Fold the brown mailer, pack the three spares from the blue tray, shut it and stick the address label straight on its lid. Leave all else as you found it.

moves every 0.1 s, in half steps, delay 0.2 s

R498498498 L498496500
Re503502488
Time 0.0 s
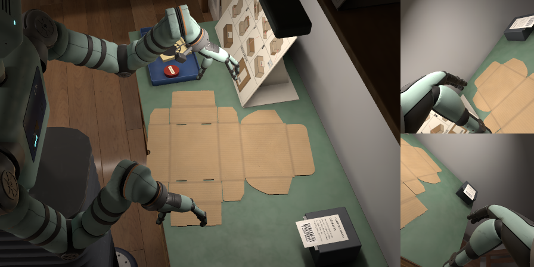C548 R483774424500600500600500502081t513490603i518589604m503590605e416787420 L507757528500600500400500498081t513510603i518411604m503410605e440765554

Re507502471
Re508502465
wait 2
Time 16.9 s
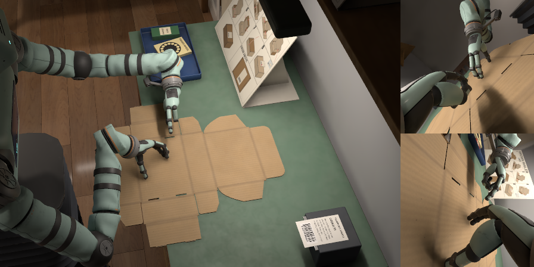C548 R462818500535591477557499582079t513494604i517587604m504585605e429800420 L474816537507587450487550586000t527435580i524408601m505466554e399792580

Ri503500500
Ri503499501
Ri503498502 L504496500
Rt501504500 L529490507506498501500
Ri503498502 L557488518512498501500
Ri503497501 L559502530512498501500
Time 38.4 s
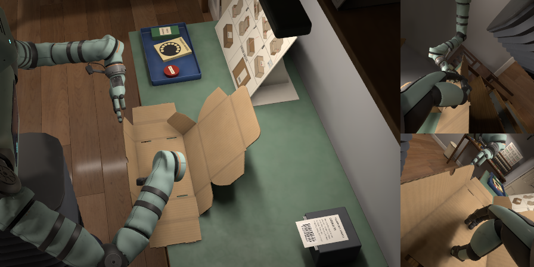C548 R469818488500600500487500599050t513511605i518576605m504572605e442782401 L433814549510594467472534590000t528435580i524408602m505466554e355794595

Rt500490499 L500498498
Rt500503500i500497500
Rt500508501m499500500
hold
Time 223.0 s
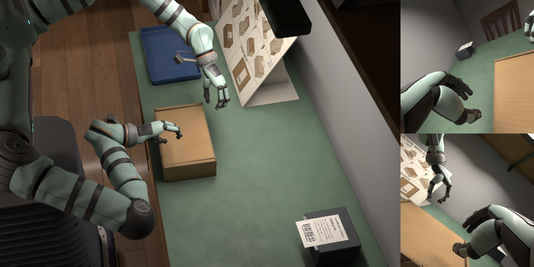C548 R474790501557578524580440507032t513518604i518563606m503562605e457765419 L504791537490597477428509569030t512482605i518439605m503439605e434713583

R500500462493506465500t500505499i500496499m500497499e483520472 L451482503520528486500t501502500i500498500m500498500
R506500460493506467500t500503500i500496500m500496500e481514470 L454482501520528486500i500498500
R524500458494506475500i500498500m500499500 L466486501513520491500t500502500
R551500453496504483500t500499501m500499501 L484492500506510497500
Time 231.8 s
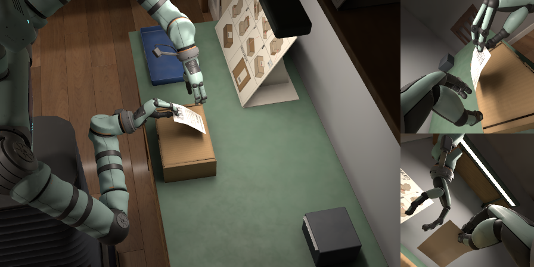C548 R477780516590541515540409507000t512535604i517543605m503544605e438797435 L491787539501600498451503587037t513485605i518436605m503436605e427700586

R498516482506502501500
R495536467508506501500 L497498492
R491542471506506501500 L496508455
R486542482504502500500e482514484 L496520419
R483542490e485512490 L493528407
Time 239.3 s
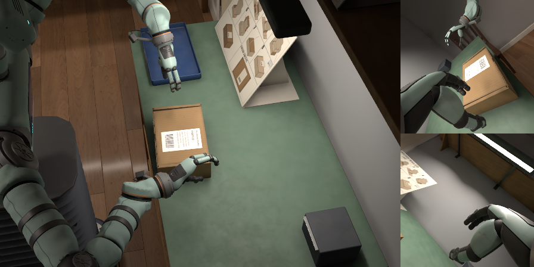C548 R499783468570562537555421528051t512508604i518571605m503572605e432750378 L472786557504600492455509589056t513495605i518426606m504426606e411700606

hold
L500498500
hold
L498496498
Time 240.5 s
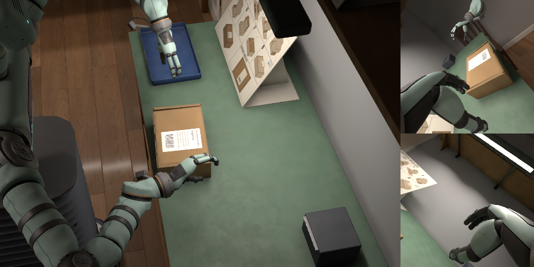C548 R499783468570562536555421528051t512508604i518571605m503572605e432750379 L472784567504600492451509587064t513499605i518422605m504422605e403703613

hold
hold
hold
hold
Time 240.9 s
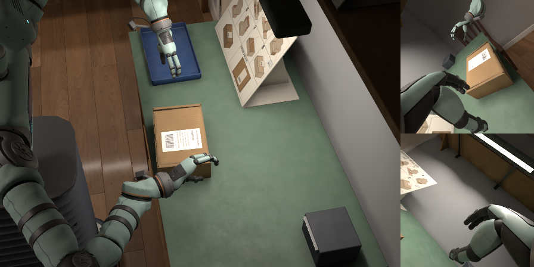C548 R499783468570562536555421528051t512508604i518571605m503572605e432750379 L472784567504600492451509587064t513499605i518422605m504422605e403703613

done
